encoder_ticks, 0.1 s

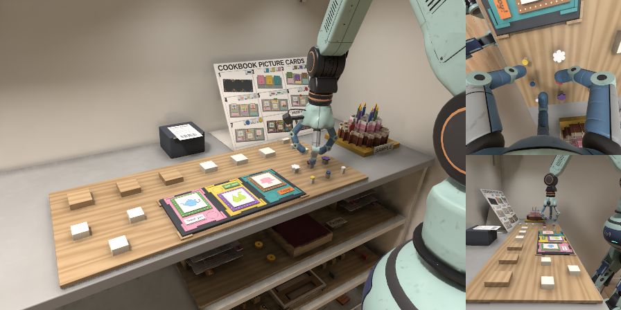R joints 32 29 114 8 31 16, 363 -242 79, 0 0 -100, 57 -82 0, 47, tips 0 -39 141, 25 14 133, -25 14 133. Torso joints 280. Base. Camera -33 477 460, 63 -64 -44, -71 -71 2
2416,2379,3343,2141,2401,2227,47,0,-39,141,25,14,133,-25,14,133,280,0,0,2048

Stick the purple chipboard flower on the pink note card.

2442,2395,3312,2142,2418,2099,37,0,-28,133,22,13,133,-22,13,133,280,0,0,2048
